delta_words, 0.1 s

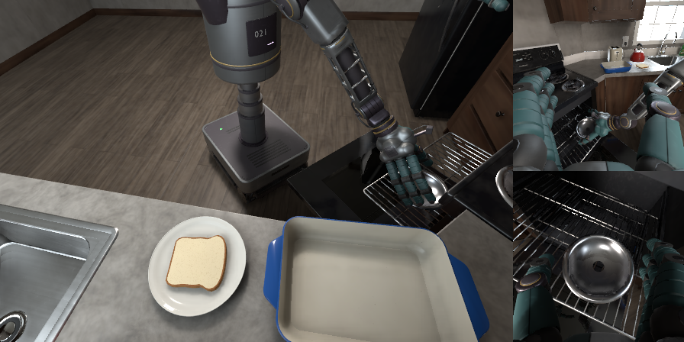R 582 762 538, 61 61 -51, -55 -13 -82, 202, tips 0 -119 232, 37 117 235, 0 117 235, -37 117 234. L 548 244 806, -27 7 -96, -96 4 27, 202, tips 0 120 232, 37 -117 234, 0 -117 234, -37 -117 234. Camera 1424, -5 78 62, 100 6 0

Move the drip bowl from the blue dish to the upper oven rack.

R left 22 up 29 away 17 tipaway 0t500499499i500500500m500500500r500499500 L right 0 tipaway 0
